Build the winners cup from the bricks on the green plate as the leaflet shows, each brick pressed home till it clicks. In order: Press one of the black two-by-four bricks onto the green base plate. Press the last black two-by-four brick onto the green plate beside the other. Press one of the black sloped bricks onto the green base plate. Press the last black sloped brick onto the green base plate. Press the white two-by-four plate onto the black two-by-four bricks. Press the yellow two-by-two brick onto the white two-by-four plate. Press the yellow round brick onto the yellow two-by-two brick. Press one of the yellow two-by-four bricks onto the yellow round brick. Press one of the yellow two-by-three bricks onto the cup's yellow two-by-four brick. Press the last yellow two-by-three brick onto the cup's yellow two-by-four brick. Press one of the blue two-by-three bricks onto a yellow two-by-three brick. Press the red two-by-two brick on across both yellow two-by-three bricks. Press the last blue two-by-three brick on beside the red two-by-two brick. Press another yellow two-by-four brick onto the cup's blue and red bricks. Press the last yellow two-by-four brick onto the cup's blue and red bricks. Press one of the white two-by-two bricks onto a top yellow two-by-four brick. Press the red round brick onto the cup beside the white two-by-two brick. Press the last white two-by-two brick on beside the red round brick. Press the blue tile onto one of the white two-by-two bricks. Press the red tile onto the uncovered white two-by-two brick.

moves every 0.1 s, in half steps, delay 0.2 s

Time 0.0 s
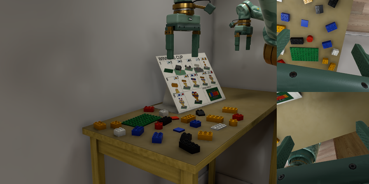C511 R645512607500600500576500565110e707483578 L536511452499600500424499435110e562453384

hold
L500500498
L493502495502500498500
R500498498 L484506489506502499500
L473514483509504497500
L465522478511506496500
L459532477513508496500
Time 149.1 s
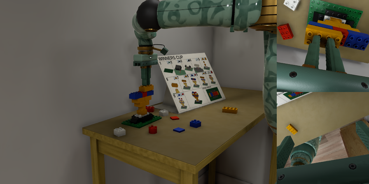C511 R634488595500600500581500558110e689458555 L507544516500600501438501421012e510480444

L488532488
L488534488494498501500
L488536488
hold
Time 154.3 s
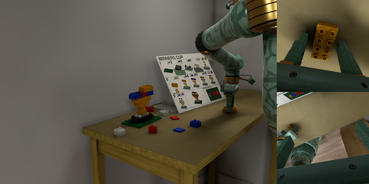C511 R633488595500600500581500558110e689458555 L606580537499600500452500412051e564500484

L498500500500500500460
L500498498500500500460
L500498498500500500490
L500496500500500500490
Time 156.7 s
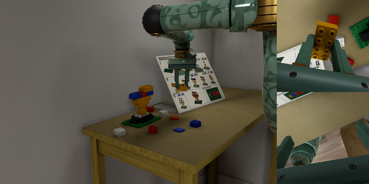C511 R633488595500600500581500558110e689458555 L543547517500600501400500494030e515483453

L411470472500536502500
L413470473500536502500
L415472473500538502500
L417476473500536500500
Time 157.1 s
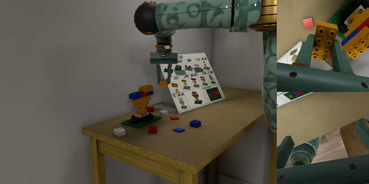C511 R633488595500600500581500558110e689458555 L523541511500600500403500523030e509482441

L423484474500532500500
L431492478500528502500
L442504482500524502500
L456514486500520500500
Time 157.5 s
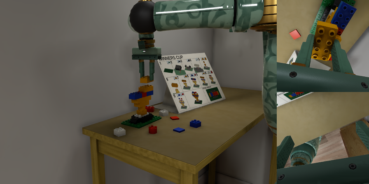C511 R633488595500600500581500558110e689458555 L506537505500600501412500547030e506482433

L471524491500518500500
L483530493500514502500
L492526497500508502500
L500518500
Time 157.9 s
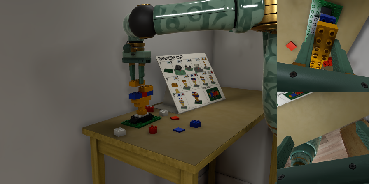C511 R633488595500600500581500558110e689458555 L497541502500600500420500560030e505485430

L502508500
hold
hold
L502500500
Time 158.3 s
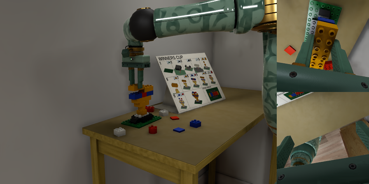C511 R633488595500600500581500558110e689458555 L496544502499600500421499561030e506487431

L504502503502500500500
L504504503
L502506502
L502510500
L502512500
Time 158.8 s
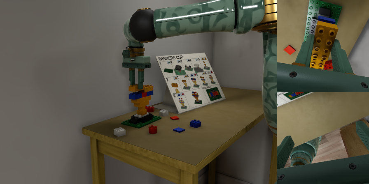C511 R633488595500600500581500558110e689458555 L497545503499600501421499561030e506488430

L500510500
L500508500
L502508498
L502512498
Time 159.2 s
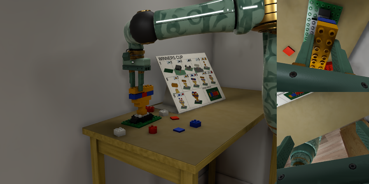C511 R633488595500600500581500558110e689458555 L497547503499600501421499561030e506489431

L504514501
L504516501498500498500
L504518501
hold
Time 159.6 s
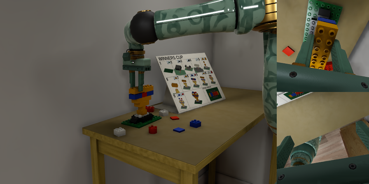C511 R634488595500600500581500558110e689458555 L497547503499600501421498561030e506489431

hold
L502506498
L500498498500500500500
L500492498
L500490498
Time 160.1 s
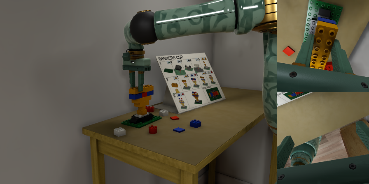C511 R633488595500600500581500558110e689458555 L497547503499600501421499561030e506489431

L500492498
hold
hold
hold
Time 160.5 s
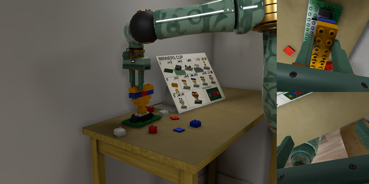C511 R633488595500600500581500558110e689458555 L497546503499600501421499561030e506488431

L502498500
L502498502
hold
L502498500500502500500
L502502498
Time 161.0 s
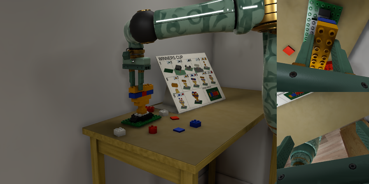C511 R633488595500600500581500558110e689458555 L497546503499600501421499561030e506488431

L500506498
L500506500
L502506500
L504508501498500498500
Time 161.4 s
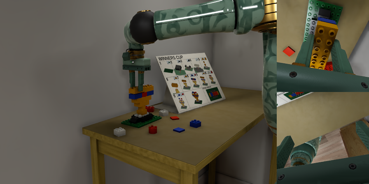C511 R633488595500600500581500558110e689458555 L497547503499600501422499562030e506489431

L504510501
hold
hold
L502504498500500500500
L500500498500500500510
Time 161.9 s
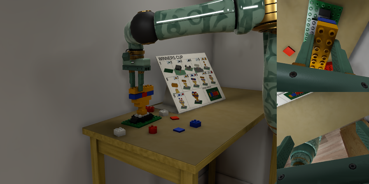C511 R633488595500600500581500558110e689458555 L497547503499600500422499562030e506489432

L500498498500500500509
hold
hold
L500496500
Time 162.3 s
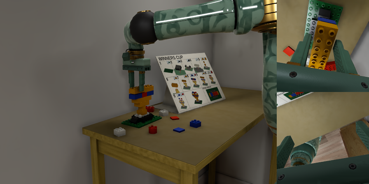C511 R633488595500600500581500558110e689458555 L497547503499600500422499562039e506489431

L500480500
L500464500
L500472498
L500488498
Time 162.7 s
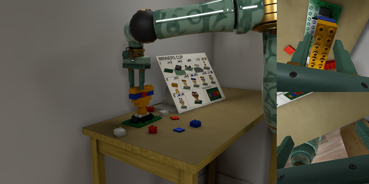C511 R633488595500600500581500558110e689458555 L497544503499600500422499562039e506488431

hold
L500500500500500500473
hold
hold
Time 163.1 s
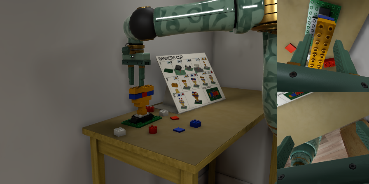C511 R633488595500600500581500558110e689458555 L497542503499600500422499562039e506486431

hold
hold
L500504500
L500508498
L502508498
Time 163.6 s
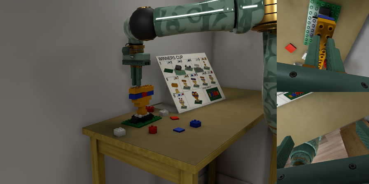C511 R633488595500600500581500558110e689458555 L497542503499600501422499562012e506486431

L502508500
L502508500498500500500
L504510501
L504514503
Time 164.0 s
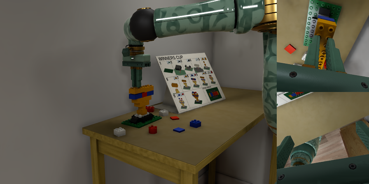C511 R633488595500600500581500558110e689458555 L497543503499600500422499562012e506487431

L504518503
L504520503
L506524503
L506528503498500498500
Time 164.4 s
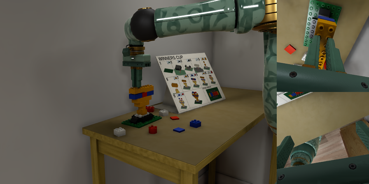C511 R634488594500600500581500558110e689458555 L497543503499600500422499562012e506487432

L506530503
L506528503
L506532503
hold
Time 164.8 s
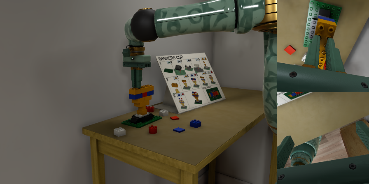C511 R634488594500600500581500558110e689458555 L497544503499600499422499562012e506488433

hold
L506536503499500496500
L506538503
L508540503
hold
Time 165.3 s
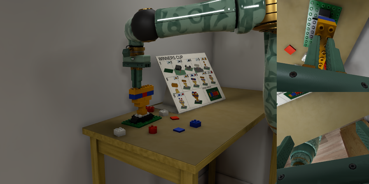C511 R634488594500600500581500558110e689458555 L497544503499600499422500562012e506488433

hold
L504520501500500498500
L502500498502500500500
L502486500
L506472503502502500500
L515468509500504500500
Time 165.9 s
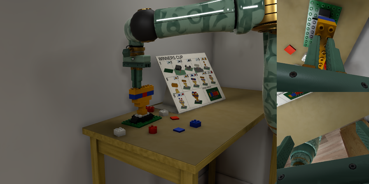C511 R634488595500600500582500558110e689458555 L497544503499600500422499562012e506488432

L521476518500506500539
L530486528500508498500
L538492535500508498500
L546496541500510500500
